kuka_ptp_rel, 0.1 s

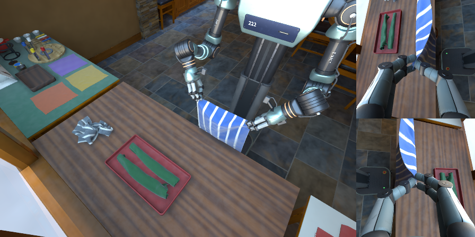R joints -1 8 122 43 -101 13, 431 -127 1113, 21 57 -79, 97 -1 25, 0, tips 0 -8 144, 12 6 145, -12 9 146. L joints -1 10 122 46 -100 13, 433 134 1113, 21 -58 -79, -97 0 -26, 0, tips 0 4 142, 12 -6 144, -12 -6 145. Torso joints 931. Base. Camera 979 168 1724, -49 -38 -78, -61 79 0

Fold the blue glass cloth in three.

R: PTP_REL {A1 0.63, A2 -0.82, A3 -1.25, A4 -1.47, A5 0.44, A6 -1.03}
R: GRIP(0.6)
L: PTP_REL {A1 0.86, A2 -0.64, A3 -1.66, A4 -0.92, A5 0.29, A6 -1.12}
